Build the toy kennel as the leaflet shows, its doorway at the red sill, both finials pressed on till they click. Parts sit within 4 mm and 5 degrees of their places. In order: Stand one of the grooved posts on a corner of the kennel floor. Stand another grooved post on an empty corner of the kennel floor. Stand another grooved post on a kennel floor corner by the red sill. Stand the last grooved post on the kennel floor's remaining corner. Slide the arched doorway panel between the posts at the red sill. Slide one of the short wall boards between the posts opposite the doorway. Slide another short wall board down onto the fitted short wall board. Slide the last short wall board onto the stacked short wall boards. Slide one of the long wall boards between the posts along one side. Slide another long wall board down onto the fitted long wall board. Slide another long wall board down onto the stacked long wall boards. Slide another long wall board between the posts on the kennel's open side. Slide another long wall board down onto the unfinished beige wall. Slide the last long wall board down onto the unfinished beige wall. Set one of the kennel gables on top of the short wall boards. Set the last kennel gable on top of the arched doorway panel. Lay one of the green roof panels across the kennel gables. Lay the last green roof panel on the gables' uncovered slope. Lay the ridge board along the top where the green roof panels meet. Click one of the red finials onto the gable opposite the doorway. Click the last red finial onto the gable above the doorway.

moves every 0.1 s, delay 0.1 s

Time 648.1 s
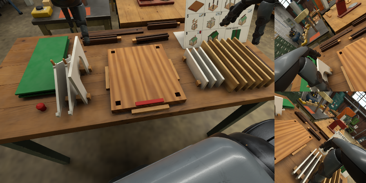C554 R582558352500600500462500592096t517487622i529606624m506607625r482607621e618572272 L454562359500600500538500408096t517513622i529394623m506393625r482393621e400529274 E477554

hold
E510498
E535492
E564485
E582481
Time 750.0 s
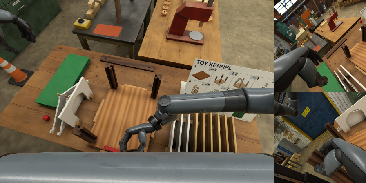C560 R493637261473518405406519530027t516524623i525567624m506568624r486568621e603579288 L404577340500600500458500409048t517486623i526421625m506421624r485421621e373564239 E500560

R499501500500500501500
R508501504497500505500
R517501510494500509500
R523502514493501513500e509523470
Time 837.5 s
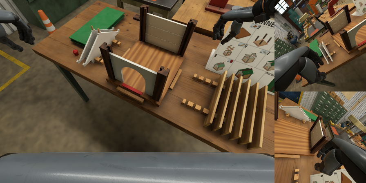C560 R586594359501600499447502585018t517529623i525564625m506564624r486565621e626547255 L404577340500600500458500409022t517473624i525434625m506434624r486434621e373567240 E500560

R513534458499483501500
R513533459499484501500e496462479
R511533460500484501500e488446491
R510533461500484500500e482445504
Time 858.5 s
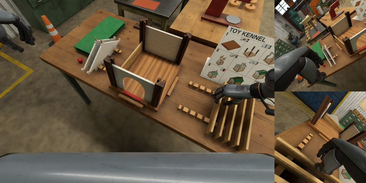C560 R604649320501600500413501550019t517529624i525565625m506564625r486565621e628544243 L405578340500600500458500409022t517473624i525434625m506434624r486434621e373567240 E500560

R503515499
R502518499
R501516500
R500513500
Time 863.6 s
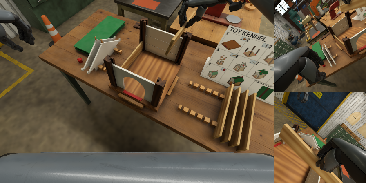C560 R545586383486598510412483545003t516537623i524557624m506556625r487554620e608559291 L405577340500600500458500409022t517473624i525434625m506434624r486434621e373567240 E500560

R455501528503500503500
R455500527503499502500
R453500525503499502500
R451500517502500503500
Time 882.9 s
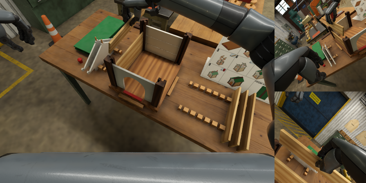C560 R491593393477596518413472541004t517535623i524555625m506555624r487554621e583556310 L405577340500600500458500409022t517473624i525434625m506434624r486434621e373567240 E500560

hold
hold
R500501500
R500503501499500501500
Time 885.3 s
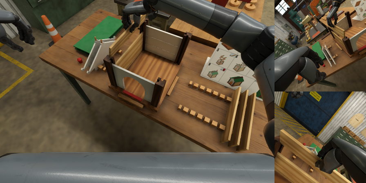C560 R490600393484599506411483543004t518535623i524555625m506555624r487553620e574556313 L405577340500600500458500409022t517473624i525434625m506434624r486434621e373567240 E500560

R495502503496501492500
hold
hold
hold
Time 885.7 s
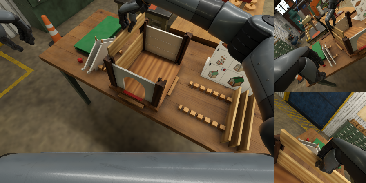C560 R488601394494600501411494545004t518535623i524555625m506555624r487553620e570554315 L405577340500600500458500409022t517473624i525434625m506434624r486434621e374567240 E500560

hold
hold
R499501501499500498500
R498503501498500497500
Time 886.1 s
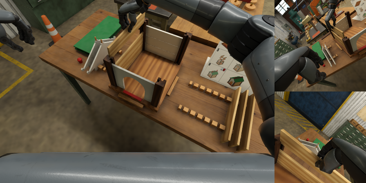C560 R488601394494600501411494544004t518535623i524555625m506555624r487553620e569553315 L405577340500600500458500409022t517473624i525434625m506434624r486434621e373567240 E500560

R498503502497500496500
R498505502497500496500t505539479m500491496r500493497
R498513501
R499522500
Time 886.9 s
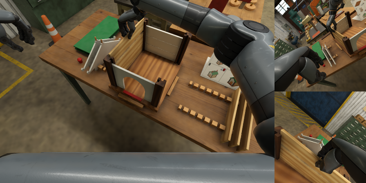C560 R487613395500600497410501544004t517535623i524555625m506555624r487554621e562558315 L405577340500600500458500409022t517473624i525434625m506434624r486434621e373567240 E500560

R500505500
R500501499
hold
hold
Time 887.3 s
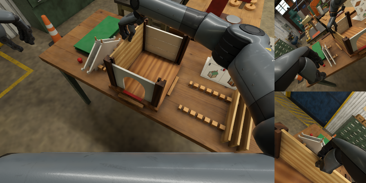C560 R488615395500600497410501544004t517535623i524555625m506555624r487554621e562559315 L405577340500600500458500409022t517473624i525434625m506434624r486434621e373567240 E500560

hold
hold
hold
R500501500e499496501
hold
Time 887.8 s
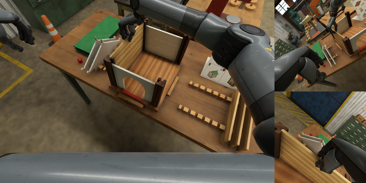C560 R487615395500600497410501544004t517535623i524555625m506555624r487554621e562558315 L405577340500600500458500409022t517473624i525434625m506434624r486434621e373567240 E500560

hold
hold
Rt502521492i499486494m500496498r500496498
Rt501500500i500499500m500499500r500499500
Rt500499500i500501500m500501500r500501500
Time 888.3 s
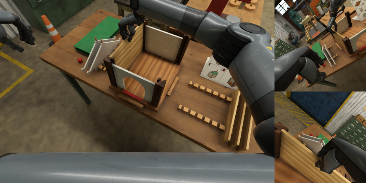C560 R488615395500600497410501544004t517534623i524555625m506555624r487554621e562558315 L405578340500600500458500409022t517473624i525434625m506434624r486434621e373567240 E500560

Rt500499500i500502500m500502500r500502500
Rt500500499i500502500m500503500r500503500
Rt500499500i500503500m500503500r500503500
Rt500493500i501509500m500508500r499510500
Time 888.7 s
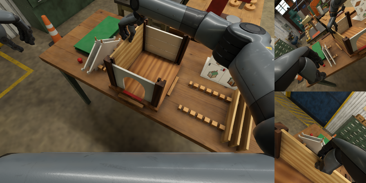C560 R488616395500600497410501544009t517532623i524558625m506558624r487556621e562558315 L405578340500600500458500409022t517473624i525434625m506434624r486434621e373567240 E500560

Rm500508500
Rt499497500
Ri500501500r500503500
hold
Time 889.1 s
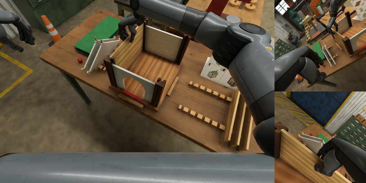C560 R488616395500600497410501544023t517527623i525566625m506566624r486566621e562558315 L405578340500600500458500409022t517473624i525434625m506434624r486434621e373567240 E500560

hold
R501489500
R501476500
R500464500
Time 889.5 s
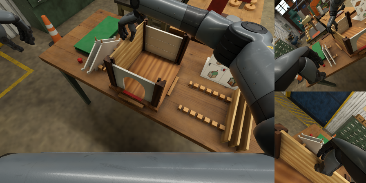C560 R488611395500600497410501544022t517527623i525566625m506566624r486566621e563556315 L405578340500600500458500409022t517473624i525434625m506434624r486434621e373567240 E500560

R500457500
R500452500
R500450500
R500450499499500499500e496473501 Le500500501
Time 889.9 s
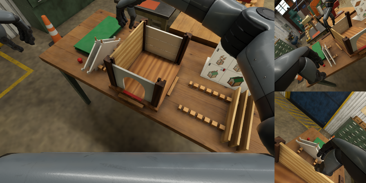C560 R488591395499600498410501544022t517527623i525566625m506566624r486566621e564548316 L405578340500600500458500409022t517473624i525434625m506434624r486434621e373567240 E500560

R500450499
R500451500
R500455500
R500463500
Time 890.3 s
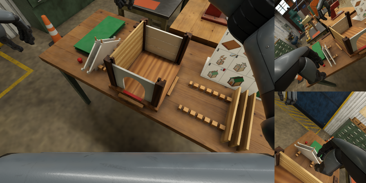C560 R488570395500600497411502545022t517527623i525566625m506566624r486566621e560537316 L405577340500600500458500409022t517473624i525434625m506434624r486434621e373567240 E500560

R500474500
R500487500
R500496500
hold
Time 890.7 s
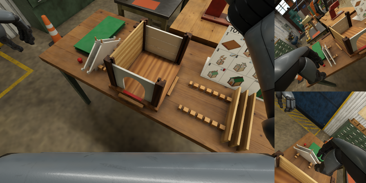C560 R488563395500600496411502545022t517527623i525566625m506566624r486566621e558534316 L405577340500600500458500409022t517473624i525434625m506434624r486434621e373567240 E500560

hold
R501502500 L500501500
R501506499e502504500 L500506500e500506500
R500513500e502511499 L500513500e500514500
R500520500e501518500 L500520500e500518499
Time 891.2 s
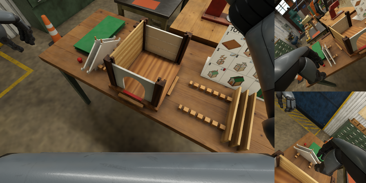C560 R488563395500600497411502545022t517527623i525566625m506566624r486566621e559534316 L404578341500600500458500409022t517473624i525434625m506434624r486434621e373567240 E500560

R500525500e502522500 L500524500e500521498
R500525500e502523500 L500524500e500522499
R500521500e500521500 L500521500e500521500
R500519500e500520500 L500519500e500520500
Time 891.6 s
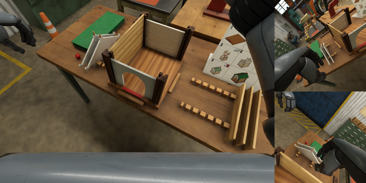C560 R488565395500600497411502545022t517527623i525566625m506566624r486566621e559535316 L405579340500600500458500409022t517473624i525434625m506434624r486434621e373567239 E500560

R500516500e500518500 L500517499e500518500
R500515500e500516500 L500516500e500516500
R500515500e500515500 L500515500e499515500
R500517500e500517500 L501516500e499517500
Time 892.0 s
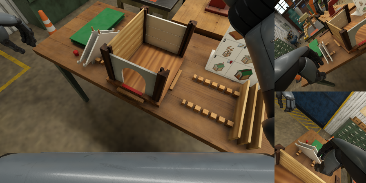C560 R488565395500600497411502545022t517527623i525566625m506566624r486566621e559535316 L404580341500600500458500409022t517473624i525434625m506434624r486434621e374568240 E500560

R500518500e501518500 L501518500e500519500
R500516500e501516500 L500516500e500517500
R500514500e501515500 L500514500e499515500
R500514499e500515500 L500514499e499515500
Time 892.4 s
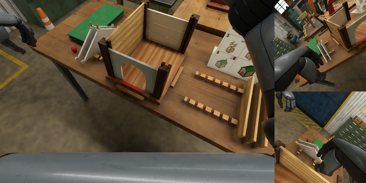C560 R488565395500600497411502545022t517527623i525566625m506566624r486566621e559535316 L405580341500600500458500409022t517473624i525434625m506434624r486434621e374568240 E500560

R500517499e500518500 L500517499e499518500
R501517500e500519500 L500518500e500519501
R500514500e499516500 L500514500e500517502
R500508500e499510499 L500507500e499511502
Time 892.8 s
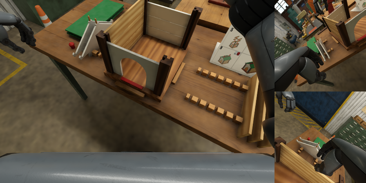C560 R488564395500600497411502545022t517527623i525566625m506566624r486566621e559534316 L405579340500600500458500409022t517473624i525434625m506434624r486434621e374568240 E500560

hold
hold
hold
hold
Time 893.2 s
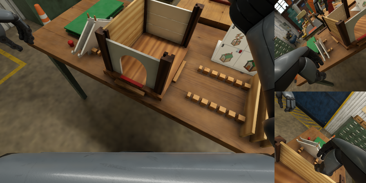C560 R488563395500600497411502545022t517527623i525566625m506566624r486566621e559533316 L404577340500600500458500409022t517473624i525434625m506434624r486434621e373567240 E500560

R502501499i500499500
R511504493t500502500i500498500r500498500
R523507486t501509498i500494498m500498499
R536511479t500502500i500498500m500499500r500499500
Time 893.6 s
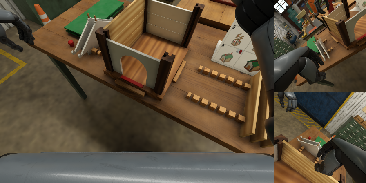C560 R492564392500600497411502545018t517530623i525563624m506566624r486565621e567535315 L405577340500600500458500409022t517473624i525434625m506434624r486434621e374567240 E500560

R544513474t501508498i500496498m500497499
R547515471500501500500t500498500i500502500m500501500e559508477
R546515470t500496501i500503501m500500501e554506474
R546515470e550505469
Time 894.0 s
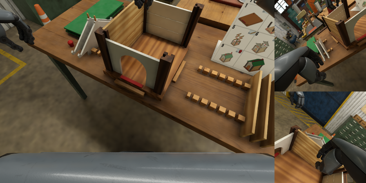C560 R511570380500600498411501546016t517532622i525563624m506565624r486565621e591539306 L404577340500600500458500409022t517473624i525434625m506434624r486434621e373567240 E500560

R546515471500500500500
R547515471
R547514471
R547514471499501500500
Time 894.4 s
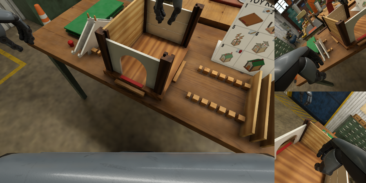C560 R531576368500600498411501546019t517529623i525565625m506565625r486565621e610540291 L404577340500600500458500409022t517473624i525434625m506434624r486434621e373567240 E500560

R546515471
R547515471e525488455
R547514471500500500500
R547514471
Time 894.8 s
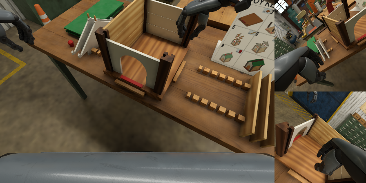C560 R551583355500600499412500547019t517529623i525565625m506565625r486565621e621536271 L404577340500600500458500409022t517473624i525434625m506434624r486434621e373567240 E500560

R546515471500501499500
R546515471
R546514471
R546514471
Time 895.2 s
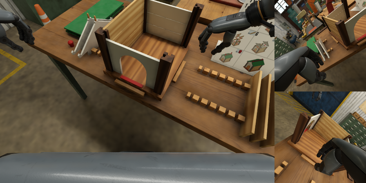C560 R572589342500600499412501548019t517529623i525565625m506565625r486565621e624527251 L404577340500600500458500409022t517473624i525434625m506434624r486434621e373567240 E500560

R546514471500501500500
R546515471
R546515472
R546515472
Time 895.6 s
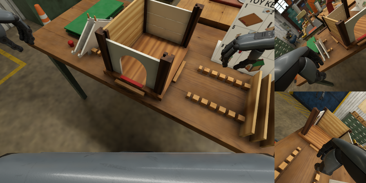C560 R592596330500600500413500549019t517529623i525565625m506565625r486565621e621518238 L404577340500600500458500409022t517473624i525434625m506434624r486434621e373567240 E500560

R547514472
R546515471500501500500
R545515471
R540519475
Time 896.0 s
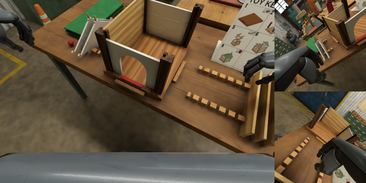C560 R612602317500600500413500550019t517529623i525565625m506565625r486565621e618514232 L404577340500600500458500409022t517473624i525434625m506434624r486434621e373567240 E500560

R532523480500500499500
R519526488
R508524495
R502515499
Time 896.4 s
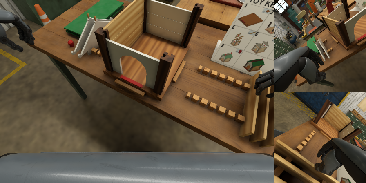C560 R621612311500600500413500549019t517529623i525565625m506565625r486565621e619516233 L404577340500600500458500409022t517473624i525434625m506434624r486434621e373567240 E500560

hold
hold
hold
R500500500
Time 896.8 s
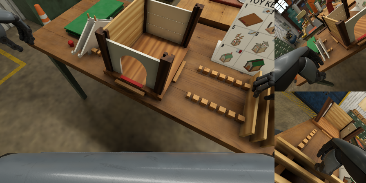C560 R621613311501600500413501549019t517529623i525565625m506565625r486565621e620516234 L404577340500600500458500409022t517473624i525434625m506434624r486434621e373567240 E500560

R500501500
R500508500
R500514500
R501516500
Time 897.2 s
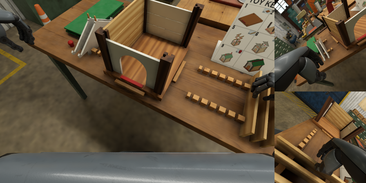C560 R621617311501600500413501549019t517529623i525565625m506565625r486565621e620517235 L404577340500600500458500409022t517473624i525434625m506434624r486434621e373567240 E500560

R501515500
R500513500
R500509500
R500505500
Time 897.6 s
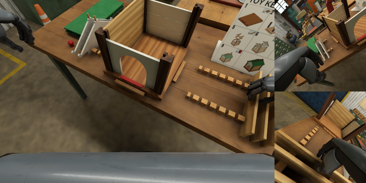C560 R621622311501600500413501549019t517529623i525565625m506565625r486565621e621520237 L404577340500600500458500409022t517473624i525434625m506434624r486434621e373567240 E500560

hold
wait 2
Rt500505500i499494500m500494500r500496500
hold
Ri499493499m500494499r500496500
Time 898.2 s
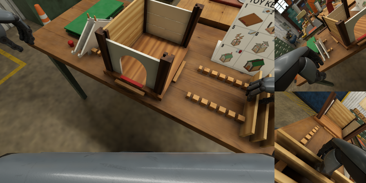C560 R621623311501600500413501549014t517531623i525562625m506562625r486563621e622520237 L404577340500600500458500409022t517473624i525434625m506434624r486434621e373567240 E500560

Rt500504500i499493499m500494499r500495500
Rt500504500m500495500
Rt500501500i500499500m500500501r500495500
Rt502517494i499492497m500497498r501493500
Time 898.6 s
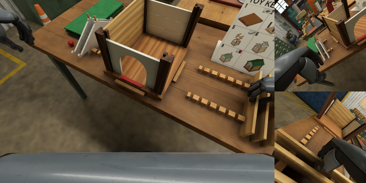C560 R621623311501600500413501549007t517533624i524556625m506556625r486558621e622520237 L404577340500600500458500409022t517473624i525434625m506434624r486434621e373567240 E500560

Rt504532485i499483492m500492495
Rt506542476i498477487m500488492r501493497
Rt506540477m500488493r501491496
Ri498476488m500487494
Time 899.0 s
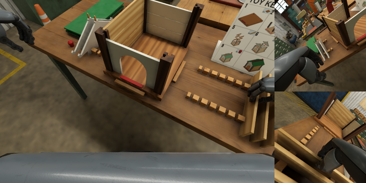C560 R621623311501600500413501549004t516536623i524556624m506556624r487556622e621520237 L404577340500600500458500409022t517473624i525434625m506434624r486434621e373567240 E500560

Rt507540478
hold
hold
hold
hold
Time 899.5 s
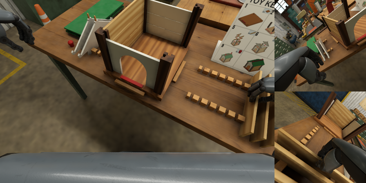C560 R621623311501600500413501549004t516536623i524556625m506556625r487556622e622520237 L404577340500600500458500409022t517473624i525434625m506434624r486434621e373567240 E500560

R500494500
R500484500
R497472502
R492462504
R482460511499500498500
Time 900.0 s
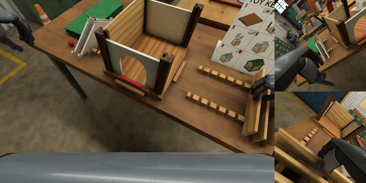C560 R620614312501600500413501549003t517536623i524556625m506556624r487555622e619516233 L404577340500600500458500409022t517473624i525434625m506434624r486434621e373567240 E500560

R470464520498499497500
R461469526498499496500
R459471528498499496500
R459471527498499497500
